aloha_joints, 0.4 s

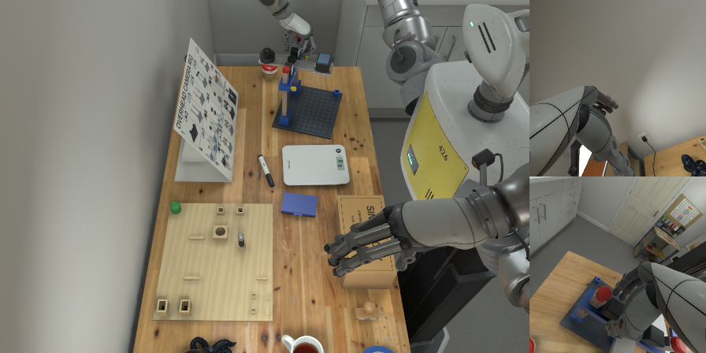R joints 41 111 -85 79 -61 87 -5, 263 -700 235, 8 -5 -100, -91 42 -9, 46, tips 13 18 134, 26 80 135, 6 81 135, -11 45 66. L joints 62 106 5 133 -87 87 -122, 384 286 659, 49 3 -87, -87 -1 -49, 104, tips 9 10 133, 25 -112 135, 6 -113 135, -11 -113 131. Torso joints 924. Base. Camera 571 541 1229, -9 -58 -81, -99 16 0
[1.082, 1.856, 0.085, 2.316, -1.518, 1.524, -2.133, 1.00, 0.009, 0.010, 0.133, 0.025, -0.112, 0.135, 0.006, -0.113, 0.135, -0.011, -0.113, 0.131, 0.720, 1.930, -1.486, 1.383, -1.060, 1.512, -0.095, 0.45, 0.013, 0.018, 0.134, 0.026, 0.080, 0.135, 0.006, 0.081, 0.135, -0.011, 0.045, 0.066, 0.924, 0.000, 0.000, 0.000]

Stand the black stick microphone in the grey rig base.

[1.075, 1.847, 0.099, 2.316, -1.521, 1.534, -2.134, 1.00, 0.009, 0.010, 0.133, 0.025, -0.112, 0.135, 0.006, -0.113, 0.135, -0.011, -0.113, 0.131, 0.734, 1.954, -1.464, 1.401, -1.068, 1.547, -0.087, 0.46, 0.013, 0.018, 0.134, 0.026, 0.082, 0.135, 0.006, 0.082, 0.135, -0.011, 0.044, 0.071, 0.925, 0.000, 0.000, 0.000]
